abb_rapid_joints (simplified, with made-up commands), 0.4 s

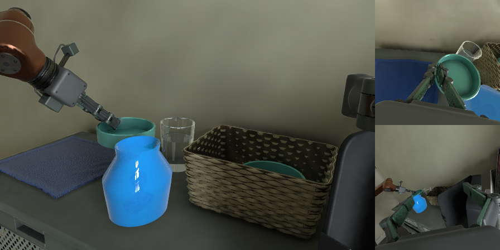R joints -7 37 36 122 -74 63 -42, 445 -327 312, 72 69 -7, 69 -72 -1, 138. L joints 27 64 -20 121 -141 71 46, 605 297 121, 76 -2 -65, -3 -100 0, 7. Torso joints 473. Camera 177 -325 353, 72 62 -31, 67 -75 3
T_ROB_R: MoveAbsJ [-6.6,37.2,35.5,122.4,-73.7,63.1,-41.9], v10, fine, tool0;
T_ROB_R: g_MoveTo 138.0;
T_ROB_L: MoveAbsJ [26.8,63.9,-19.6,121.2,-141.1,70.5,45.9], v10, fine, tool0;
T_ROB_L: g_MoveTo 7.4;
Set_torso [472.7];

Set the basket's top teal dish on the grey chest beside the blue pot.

T_ROB_L: MoveAbsJ [21.7,60.4,-22.8,118.6,-148.5,64.6,46.2], v200, fine, tool0;
T_ROB_L: g_MoveTo 0.3;
